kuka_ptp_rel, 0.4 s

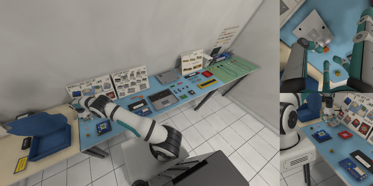R joints -42 74 52 0 54 -142, 582 472 43, 0 0 -100, -100 -8 0, 37, tips 0 -26 133, 111 -36 131, 16 22 132, -15 21 132, -113 -37 129. Torso joints 775. Base. Camera 14 160 916, 59 -25 -77, -39 -92 0

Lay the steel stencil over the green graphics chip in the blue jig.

PTP_REL {A1 -0.06, A2 3.43, A3 -2.94, A4 0.00, A5 -0.49, A6 0.06}
GRIP(32.5)
SET_thumb({thumb_x 0.0, thumb_y -0.9, thumb_z -0.3})
SET_index({index_x 1.7, index_y -0.1, index_z -0.8})
SET_middle({middle_x 0.3, middle_y 0.0, middle_z 0.8})
SET_ring({ring_x -0.3, ring_y 1.0, ring_z 1.8})
SET_little({little_x -0.9, little_y -0.2, little_z -1.1})
